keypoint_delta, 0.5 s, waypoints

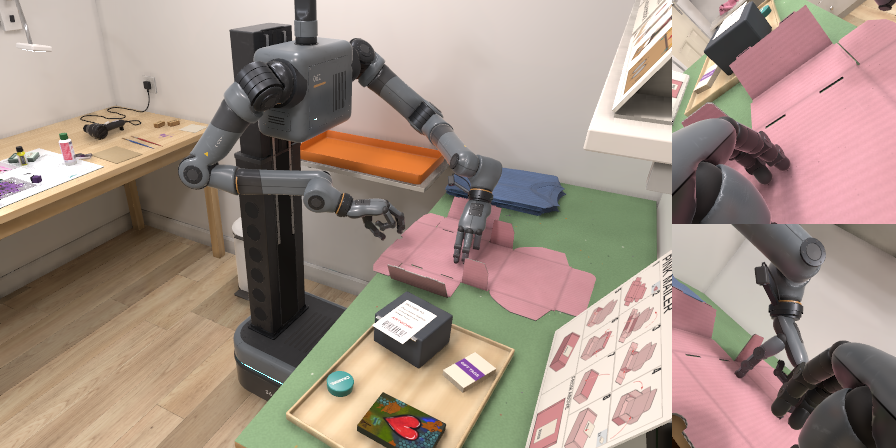R 150 676 1182, 54 84 -4, 84 -54 -7, 35, tips 17 21 123, 26 72 125, 6 72 125, -13 40 66. L 353 723 1162, 1 100 -1, 38 0 93, 82, tips 17 3 124, 28 -97 125, 6 -96 123, -13 -41 66. Base. Camera 741, 0 49 87, 100 -1 0

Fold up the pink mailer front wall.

R495520518498502495504496489t501499500i500500500m500500500r500500500 L502511499500498509497501501t500500499i500500500m500499501r500500500 B500500500
